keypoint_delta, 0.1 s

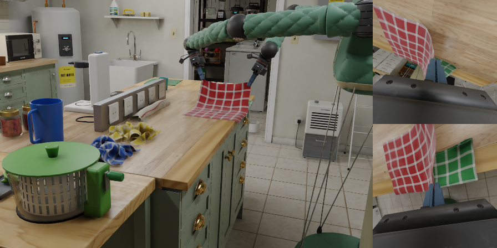R 356 354 2004, -46 89 -4, 33 21 92, 2. L 100 340 2106, 33 89 -32, 33 21 92, 2. Base. Camera 1400, 1 28 96, 100 -2 0

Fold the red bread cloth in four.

R497496488503502509500499501 L495495487501500500504503508 B500500501
